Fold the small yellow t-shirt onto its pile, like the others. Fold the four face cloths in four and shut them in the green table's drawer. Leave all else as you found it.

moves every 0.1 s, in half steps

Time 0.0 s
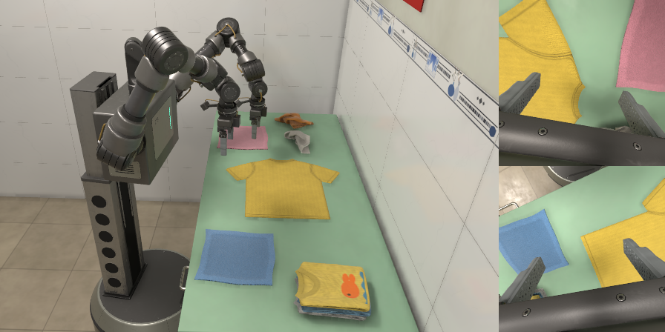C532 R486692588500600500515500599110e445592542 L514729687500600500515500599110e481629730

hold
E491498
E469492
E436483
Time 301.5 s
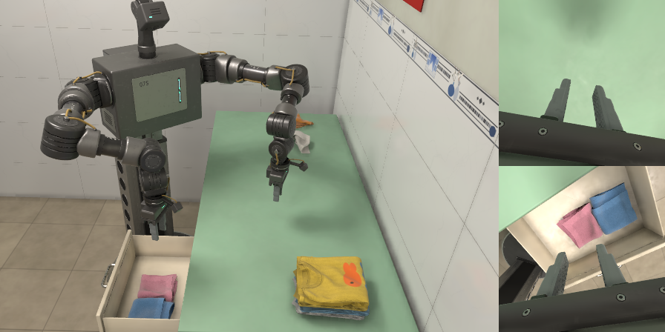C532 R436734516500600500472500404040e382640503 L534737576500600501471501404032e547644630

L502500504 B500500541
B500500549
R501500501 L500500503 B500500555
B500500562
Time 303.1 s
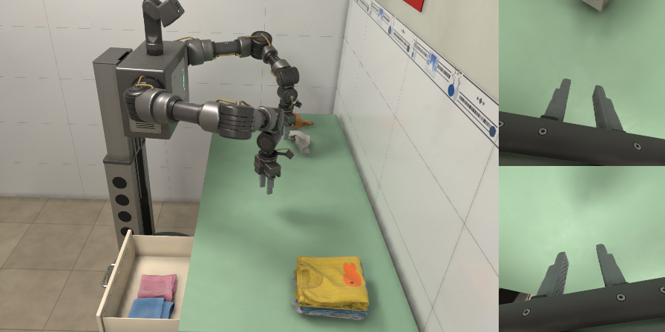C532 R525734585500600500552500415040e498640536 L546738698500600500551500414032e514644744

B500500576
B500500573
L500498498 B500500567
B500500561
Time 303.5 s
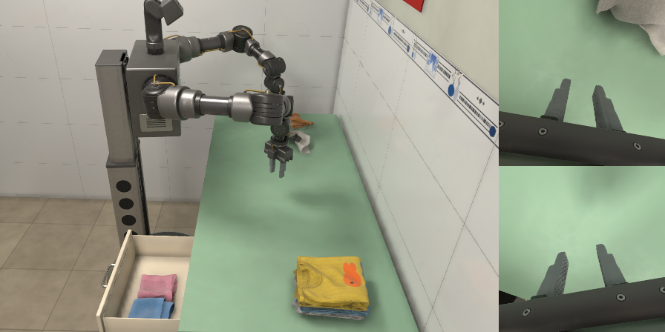C532 R535734612500600500569500428040e520640558 L532738727500600500568500427032e492644765

B500500555
R500500498 B500500547
B500500541
R499500496 L501500498 B500500532
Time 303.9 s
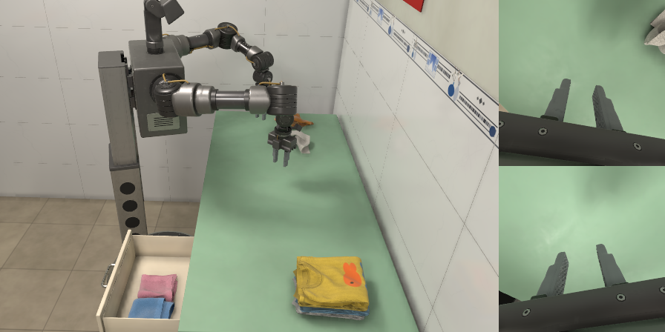C532 R540734631500600500579500438040e532640576 L520738744500600500578500437032e475644776

B500500524
L501500496 B500500515
L501498496
B508500501
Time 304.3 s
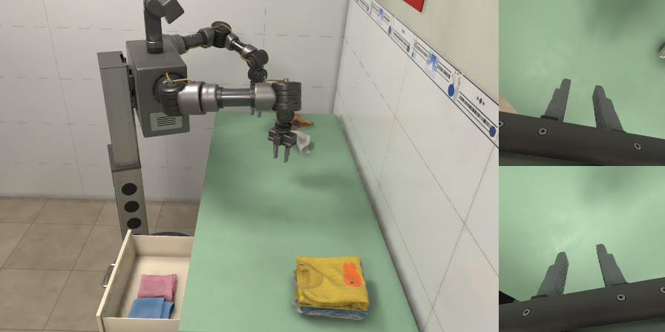C532 R540734637500600500582500442040e535640582 L515738750500600500581500441032e469644780

R501500498 B522500500
B538500500
R509506503 B549500500
B555500500
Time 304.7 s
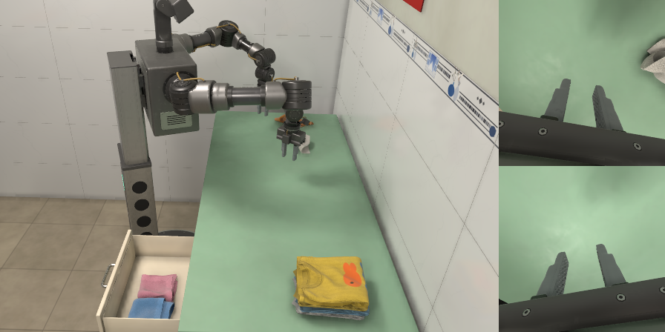C532 R552734642500600500582500442040e548640586 L528737754500600500581500441032e481644784

B554500501
B548500501
B535500500
B518500500
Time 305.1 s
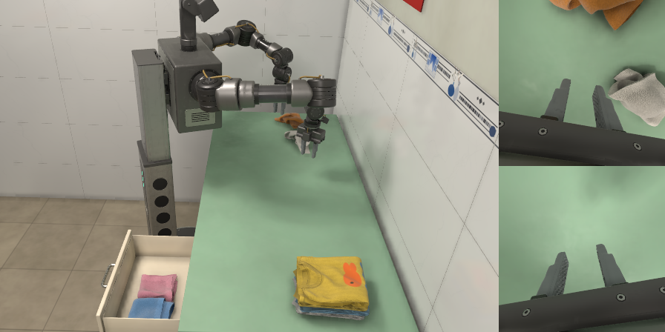C532 R572734649500600500582500442040e566640593 L547738761499600500581501441032e499644791

hold
hold
hold
hold
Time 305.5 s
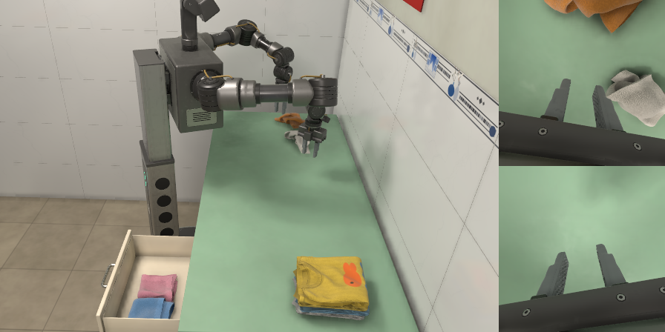C532 R572733649500600500582500442040e567640594 L547737761500600500581500441032e501644791

hold
hold
hold
hold
